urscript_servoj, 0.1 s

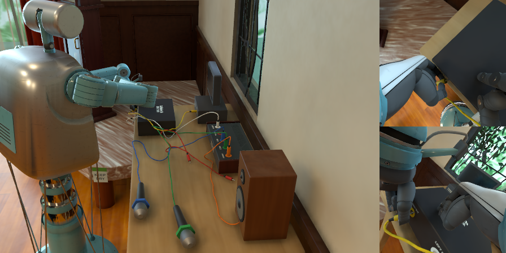R joints 76 -4 -94 74 15 -82 103, 573 86 93, 31 8 -95, 93 -22 28, 0, tips 21 44 81, 17 50 125, 6 44 74. L joints 56 23 -46 72 50 -89 77, 550 155 34, -34 -54 -77, -62 -49 61, 0, tips 11 -37 104, 19 -55 108, 6 -46 63. Torso joints 304. Base. Camera -547 -1258 862, 65 60 -46, 68 -73 1
servoj([1.3216, -0.0772, -1.6320, 1.2903, 0.2646, -1.4232, 1.8042]) # right
rq_move(255) # right
set_thumb([0.021, 0.044, 0.081]) # right
set_index([0.017, 0.050, 0.125]) # right
set_middle([0.006, 0.044, 0.074]) # right
servoj([0.9741, 0.4046, -0.7956, 1.2534, 0.8720, -1.5505, 1.3358]) # left
rq_move(255) # left
set_thumb([0.011, -0.037, 0.104]) # left
set_index([0.019, -0.055, 0.108]) # left
set_middle([0.006, -0.046, 0.063]) # left
set_torso([0.304])
set_base([0.000, 0.000, 0.0000])

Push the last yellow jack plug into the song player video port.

servoj([1.3038, -0.0841, -1.6414, 1.2570, 0.2710, -1.3924, 1.8033]) # right
set_index([0.018, 0.047, 0.124]) # right
servoj([1.0098, 0.3572, -0.8045, 1.1894, 0.8652, -1.5387, 1.3254]) # left
set_thumb([0.020, -0.057, 0.092]) # left
set_index([0.024, -0.037, 0.093]) # left
set_middle([0.006, -0.045, 0.063]) # left
set_torso([0.303])
set_base([0.000, 0.000, 0.0002])
